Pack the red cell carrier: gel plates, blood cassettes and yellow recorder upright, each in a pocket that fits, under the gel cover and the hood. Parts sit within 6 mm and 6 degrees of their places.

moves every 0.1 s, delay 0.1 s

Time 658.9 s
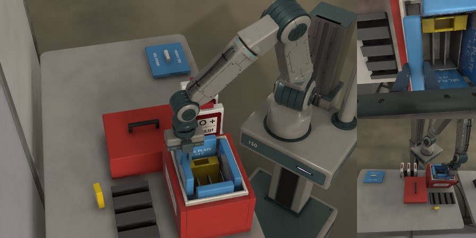C544 R504789495500600501598500521024e569676519

R500512500
hold
R501499500
hold
hold
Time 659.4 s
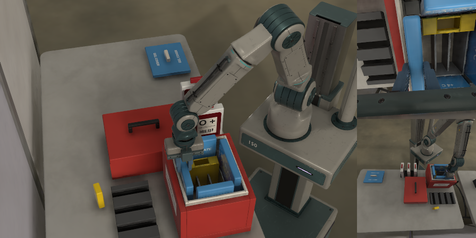C544 R505796495500600501598500521024e566678516

R500499500
R500502500499500500520
hold
hold
hold
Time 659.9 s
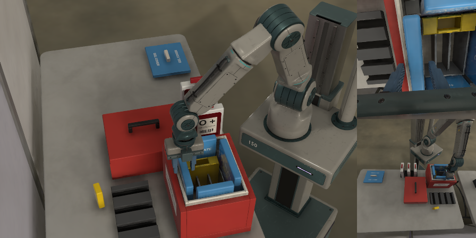C544 R505796495500600500598500521044e566678516

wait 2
R500486501
R501472502
R504466511500505500500
R506469522500512500488
R510479536500521500500
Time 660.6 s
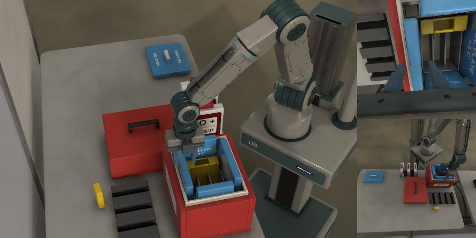C544 R506785498500600500599500516043e573673525

R513490548500528500500
R515498554500530499500
R515503555500531499500
R515506554501531500500
R515507554501531500500
